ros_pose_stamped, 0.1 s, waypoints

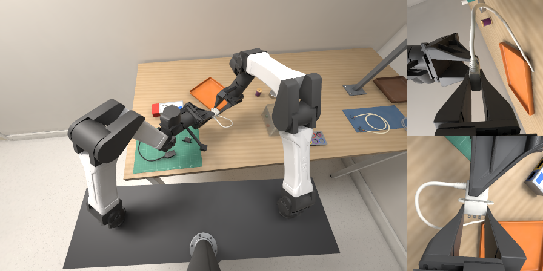R 453 -83 128, -11 41 -90, 76 62 19, 29. L 428 -58 126, 65 -75 -14, 8 25 -97, 13. Camera 19 -3 688, 48 -2 -87, -5 -100 0
right_pose: {position: {x: 0.4526, y: -0.0826, z: 0.1279}, orientation: {x: -0.402, y: -0.889, z: -0.171, w: 0.137}}
right_gripper: {position: 0.0292}
left_pose: {position: {x: 0.4277, y: -0.0579, z: 0.1261}, orientation: {x: -0.184, y: 0.731, z: -0.586, w: 0.296}}
left_gripper: {position: 0.0135}

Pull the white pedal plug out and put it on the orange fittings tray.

right_pose: {position: {x: 0.4517, y: -0.0824, z: 0.1277}, orientation: {x: -0.399, y: -0.891, z: -0.169, w: 0.140}}
right_gripper: {position: 0.0195}
left_pose: {position: {x: 0.4273, y: -0.0580, z: 0.1262}, orientation: {x: -0.184, y: 0.736, z: -0.581, w: 0.295}}
left_gripper: {position: 0.0037}
